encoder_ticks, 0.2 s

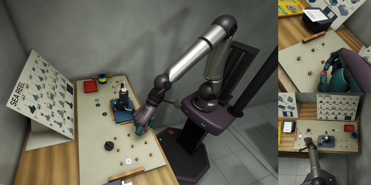R joints 43 13 34 114 22 22 -31, 516 -26 932, 0 12 -99, 100 8 1, 4, tips 18 33 106, 19 59 108, 6 44 65, -10 42 58, -22 41 52. Torso joints 576. Base. Camera 809 232 1484, -52 -57 -64, -79 61 9
2538,2191,2440,3349,2294,2293,1691,4,18,33,106,19,59,108,6,44,65,-10,42,58,-22,41,52,576,0,0,2048

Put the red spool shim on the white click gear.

2614,2135,2421,3288,2326,2422,1656,0,18,36,105,19,56,106,6,45,64,-10,42,58,-22,41,52,576,0,0,2048
